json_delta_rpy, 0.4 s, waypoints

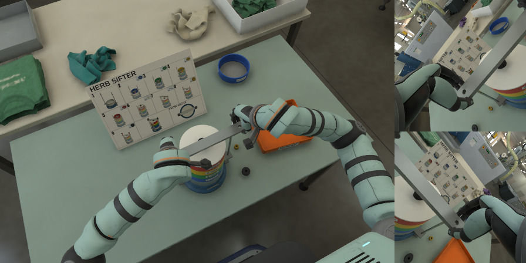R 505 -105 343, 1 0 -100, 99 11 1, 24, tips 13 22 104, 18 59 105, 4 58 105. L 502 112 343, 0 0 -100, -100 10 0, 25, tips 13 -19 104, 18 -57 106, 4 -56 105. Base. Camera 195 158 1062, 43 -17 -89, -43 -90 -3

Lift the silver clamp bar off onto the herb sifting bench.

{"right": {"position": {"x": -67.1, "y": -1.2, "z": -70.0}, "rotation": {"roll": 0.1, "pitch": 0.3, "yaw": 0.2}, "grip": 0.11, "thumb": {"thumb_x": 4.0, "thumb_y": 38.1, "thumb_z": -19.0}, "index": {"index_x": -0.5, "index_y": -27.1, "index_z": -11.1}, "middle": {"middle_x": 0.0, "middle_y": -14.1, "middle_z": -5.0}}, "left": {"position": {"x": -67.1, "y": -1.2, "z": -70.0}, "rotation": {"roll": 0.1, "pitch": 0.4, "yaw": -0.2}, "grip": 0.11, "thumb": {"thumb_x": 4.1, "thumb_y": -41.7, "thumb_z": -21.1}, "index": {"index_x": -1.3, "index_y": 29.2, "index_z": -13.1}, "middle": {"middle_x": 0.8, "middle_y": 14.3, "middle_z": -6.1}}, "base": {"forward": 0.1, "left": 0.3, "turn_left": 0.1}}
